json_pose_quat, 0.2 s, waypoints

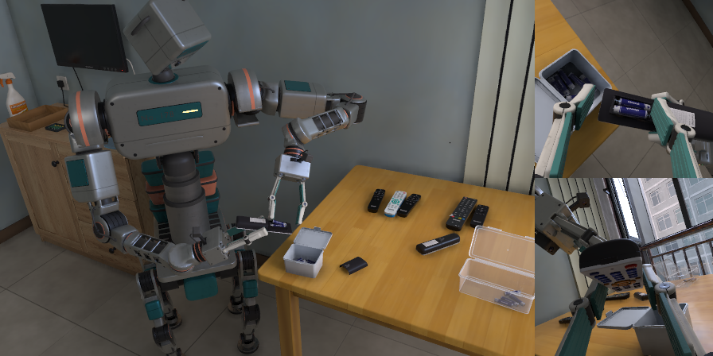R 534 197 137, 18 92 35, 98 -16 -8, 44. L 540 276 160, 60 -35 -72, -13 -93 35, 72. Camera 1722 -11 923, -87 18 -46, 24 97 -8
{"right": {"position": [0.534, 0.197, 0.137], "rotation": [0.548, -0.455, -0.344, -0.612], "gripper": 0.044}, "left": {"position": [0.540, 0.276, 0.160], "rotation": [0.188, 0.927, -0.003, 0.325], "gripper": 0.072}}

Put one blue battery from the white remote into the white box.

{"right": {"position": [0.534, 0.197, 0.136], "gripper": 0.034}, "left": {"position": [0.541, 0.276, 0.176], "rotation": [0.195, 0.931, 0.022, 0.308]}}
